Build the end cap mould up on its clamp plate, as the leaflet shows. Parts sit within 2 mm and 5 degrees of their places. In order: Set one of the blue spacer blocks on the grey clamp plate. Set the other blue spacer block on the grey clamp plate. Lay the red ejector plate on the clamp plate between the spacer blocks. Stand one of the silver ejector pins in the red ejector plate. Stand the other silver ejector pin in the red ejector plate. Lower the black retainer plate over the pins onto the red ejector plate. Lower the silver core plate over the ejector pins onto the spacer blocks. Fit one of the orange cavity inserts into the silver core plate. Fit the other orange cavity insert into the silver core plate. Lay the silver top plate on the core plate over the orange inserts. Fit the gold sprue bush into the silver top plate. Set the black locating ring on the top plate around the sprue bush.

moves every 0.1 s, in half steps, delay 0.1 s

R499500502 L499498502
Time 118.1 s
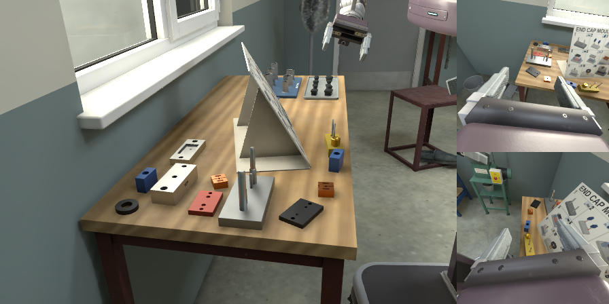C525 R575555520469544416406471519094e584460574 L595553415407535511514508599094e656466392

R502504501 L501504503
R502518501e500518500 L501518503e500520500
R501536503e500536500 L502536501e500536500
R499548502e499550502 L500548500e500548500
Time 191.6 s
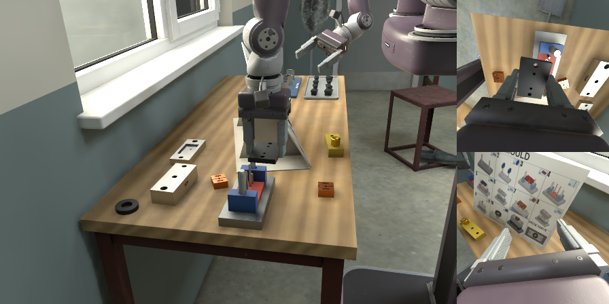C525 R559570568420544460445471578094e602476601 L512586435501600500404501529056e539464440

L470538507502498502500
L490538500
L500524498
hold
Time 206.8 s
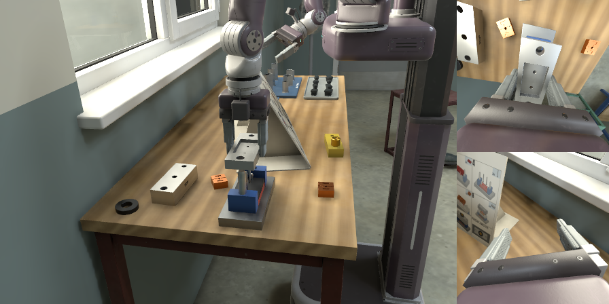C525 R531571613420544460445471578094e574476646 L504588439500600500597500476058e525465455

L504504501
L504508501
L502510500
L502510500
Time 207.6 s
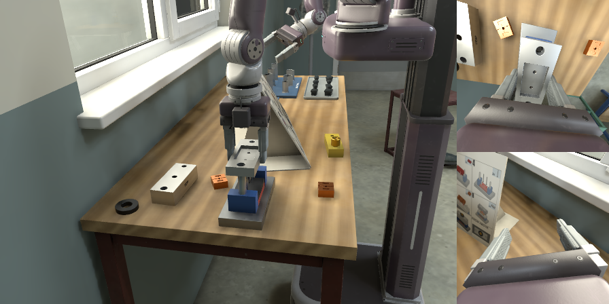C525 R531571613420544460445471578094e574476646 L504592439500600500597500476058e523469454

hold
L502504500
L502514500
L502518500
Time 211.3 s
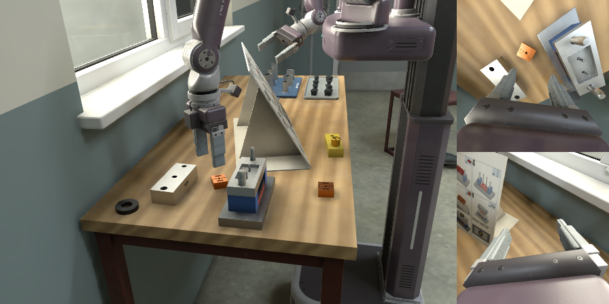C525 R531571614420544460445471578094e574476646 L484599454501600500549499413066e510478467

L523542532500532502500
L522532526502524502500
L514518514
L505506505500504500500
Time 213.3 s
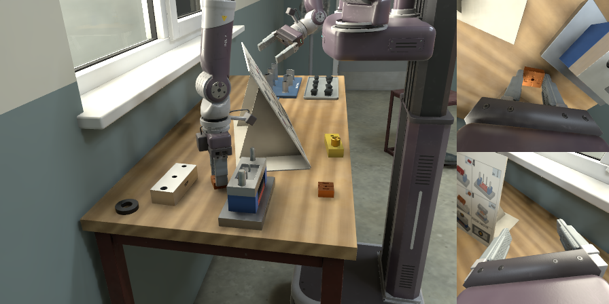C525 R531571614420544460445471578094e574476646 L488616462500600500524500403040e505491469

L502492500
L502480500
L500466500
L502460500
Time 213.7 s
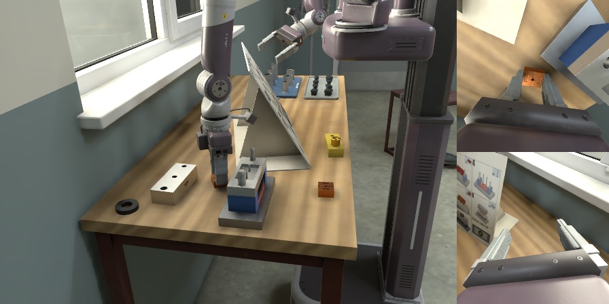C525 R531571614420544460445471578094e574476646 L488615462499600500524500403040e506489469

L502466500
hold
L502494500
hold
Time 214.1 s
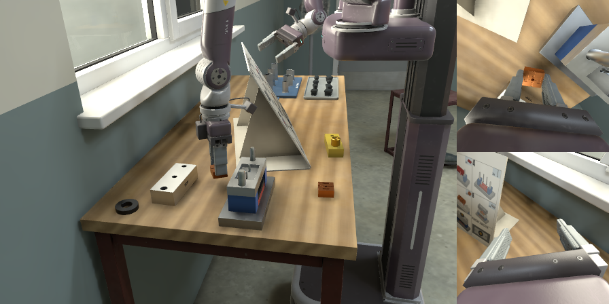C525 R531570614420544460445471578094e574476646 L488608462499600500524500403040e507484470

hold
L489478480500486500500
L480460462500468500500
L484444449500454500500
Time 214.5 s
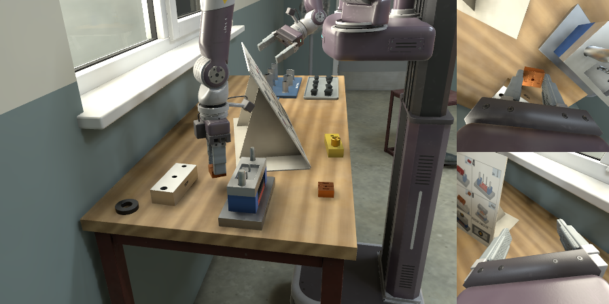C525 R531571614420544460445471578094e574476646 L487607461499600500527500404040e507483469

L496438445500444500500
L511436445500438500500
L524442447500436500500
L538454449500438498500
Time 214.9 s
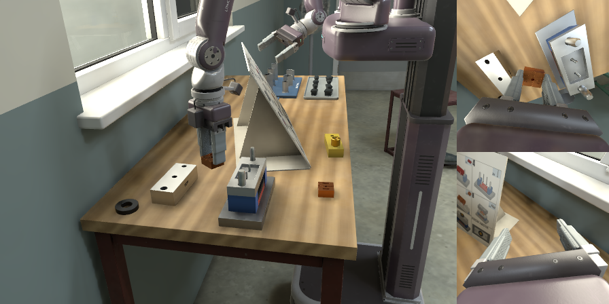C525 R531570613420544460445471578094e574476646 L486594449499600500566500425040e513475464

L548466449500438498500
L556482452500444498500
L559494457500450500500
L554508466500460500500
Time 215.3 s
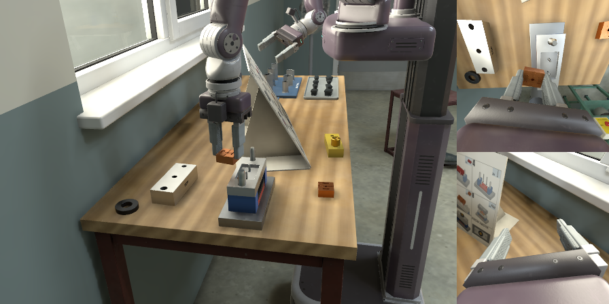C525 R531571613420544460445471578094e574476646 L494589440500600500589500455040e520469458

L544514477500470498500
L526510486
L511502496498496500500
hold
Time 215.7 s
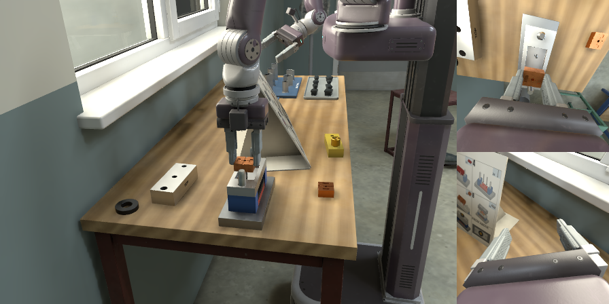C525 R531570613420544460445471578094e574476646 L503591434501600501597499475040e524470452

hold
hold
hold
L502500500
L502504502
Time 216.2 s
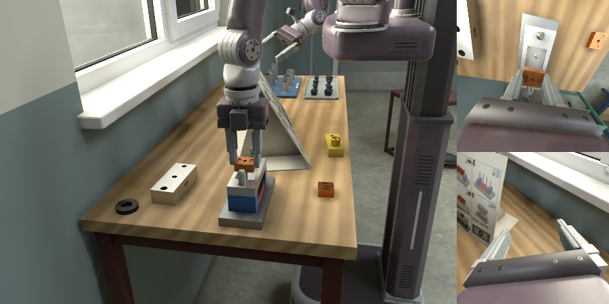C525 R531570613420544460445471578094e574476646 L503591434501600500597499475040e524470453

L502508502
L502510500
L502510500
L502508500
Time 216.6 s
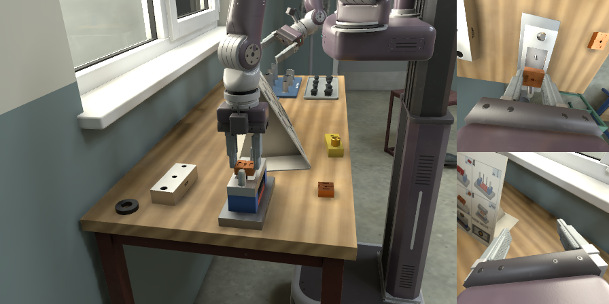C525 R531571613420544460445471578094e574476646 L503593434501600500597499475040e524471452

L504504501
L504500501
hold
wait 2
L502502500
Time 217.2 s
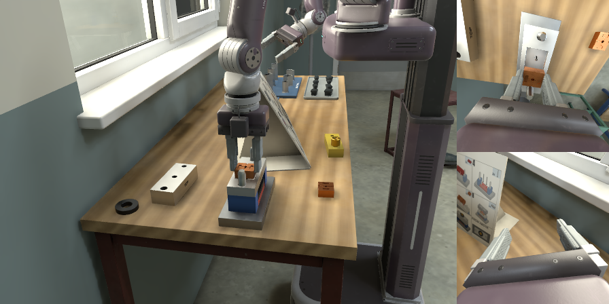C525 R531570613420544460445471578094e574476646 L503595434501600500597499475040e523473452

L502506500
L502508500
L502512500
L502516500
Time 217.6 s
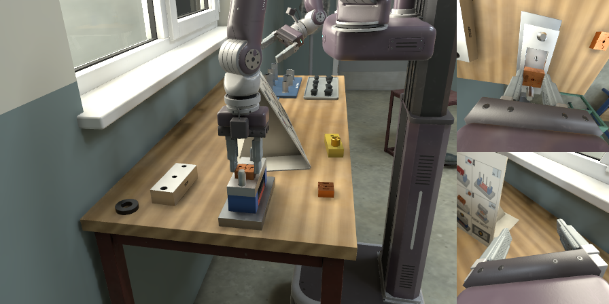C525 R531571614420544460445471578094e574476646 L503595434501600499597499475040e523473451

L502518500502500500500
L502518500
L499510496
hold
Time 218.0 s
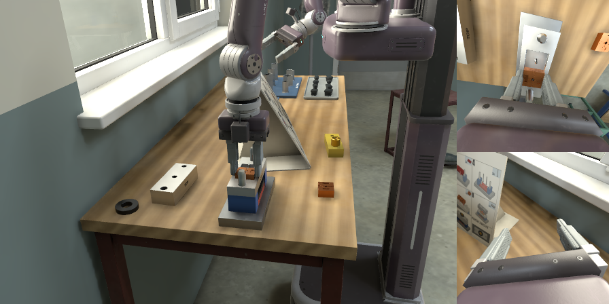C525 R531571614420544460445471578094e574476646 L503597435501600501597500475040e523475451

hold
L500504498498500502514
hold
hold
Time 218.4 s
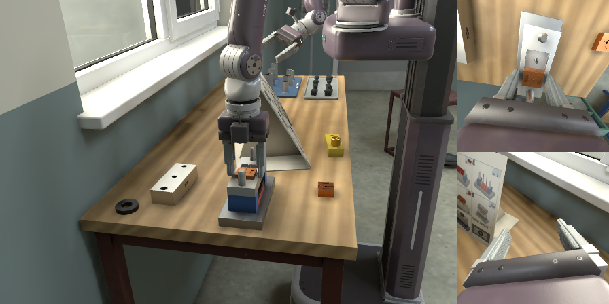C525 R531571614420544460445471578094e574476646 L503598435500600500597500476054e522475451

hold
L502494500
L502478500
L504458501
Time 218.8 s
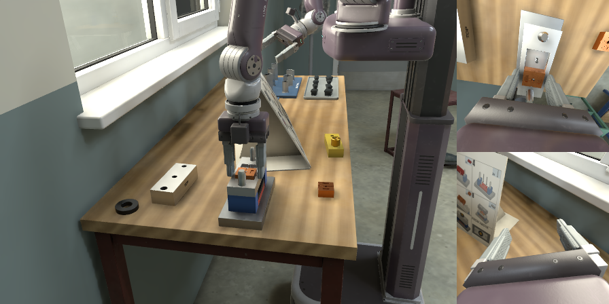C525 R531570613420544460445471578094e574476646 L503598434500600500597500476054e522475451

L508446501500504500500
L518444501502512500512
L540454502502528498500
L562470502504544499500
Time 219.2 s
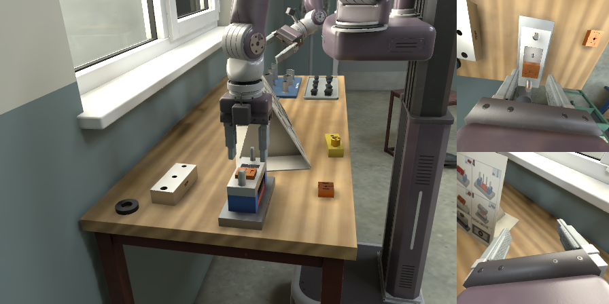C525 R531571613420544460445471578094e574476646 L505587434500600500595500470066e526467453

L575492502505554497500
L577508500505558495500
L570522503505558495500
L564526504505558495500
